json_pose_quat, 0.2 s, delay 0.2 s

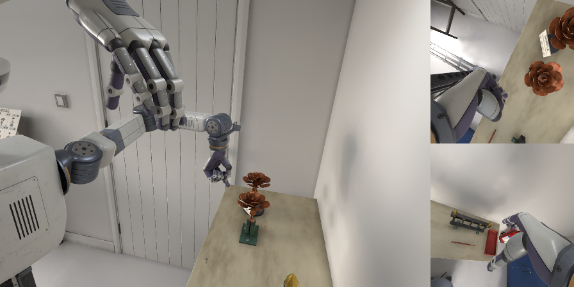R 482 76 1526, 0 0 -100, 100 0 0, 96, tips 15 -12 123, 21 106 124, 4 106 125, -13 107 122, -28 104 102. L 365 571 1125, 61 -12 -78, 77 -15 63, 0, tips 21 -44 80, 18 -47 124, 6 -44 74, -10 -40 66, -22 -39 60. Base. Camera 736 -167 1620, -46 80 -38, 86 51 4
{"right": {"position": [0.482, 0.076, 1.526], "rotation": [0.000, -0.707, -0.707, 0.000], "gripper": 0.096, "thumb": [0.015, -0.012, 0.123], "index": [0.021, 0.106, 0.124], "middle": [0.004, 0.106, 0.125], "ring": [-0.013, 0.107, 0.122], "little": [-0.028, 0.104, 0.102]}, "left": {"position": [0.365, 0.571, 1.125], "rotation": [0.256, 0.728, 0.600, 0.211], "gripper": 0.000, "thumb": [0.021, -0.044, 0.080], "index": [0.018, -0.047, 0.124], "middle": [0.006, -0.044, 0.074], "ring": [-0.010, -0.040, 0.066], "little": [-0.022, -0.039, 0.060]}, "base": [0.000, 0.000, 0.000]}

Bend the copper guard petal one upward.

{"right": {"position": [0.483, 0.076, 1.526]}, "left": {"position": [0.357, 0.545, 1.159], "rotation": [0.247, 0.731, 0.603, 0.203], "thumb": [0.021, -0.044, 0.081], "index": [0.018, -0.048, 0.125], "middle": [0.006, -0.043, 0.075]}}
